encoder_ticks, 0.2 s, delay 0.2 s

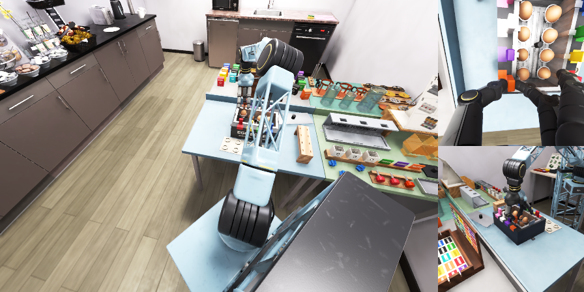R joints 60 53 28 64 -28 76 -157, 607 -607 937, -16 1 -99, -57 81 10, 10, tips 0 -18 175, 30 99 175, 0 15 178, -30 102 174. Torso joints 437. Camera -1 153 1584, 48 -41 -77, -65 -76 0
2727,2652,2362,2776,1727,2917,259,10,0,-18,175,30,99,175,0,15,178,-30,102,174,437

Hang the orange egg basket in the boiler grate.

2727,2655,2361,2777,1727,2913,260,0,0,-5,170,30,99,175,0,-5,168,-30,101,174,437
